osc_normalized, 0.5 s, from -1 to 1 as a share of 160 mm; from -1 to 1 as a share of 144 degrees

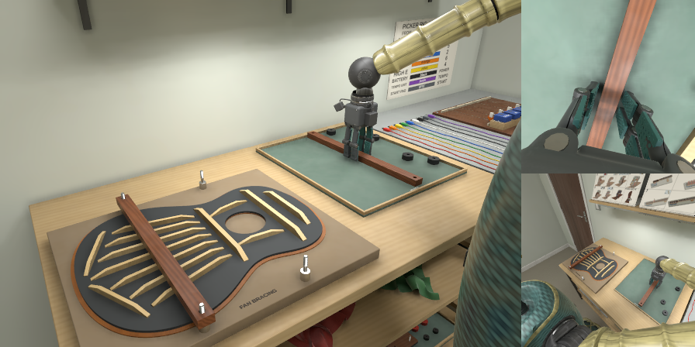R 669 -392 29, 0 0 -100, -17 -99 0, 42. Base. Camera 63 554 501, 66 -60 -45, -68 -73 -2

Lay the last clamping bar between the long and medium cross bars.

[0.000, -0.002, -0.005, 0.000, 0.000, 0.000, 0.97, 0.000, 0.000, 0.000]
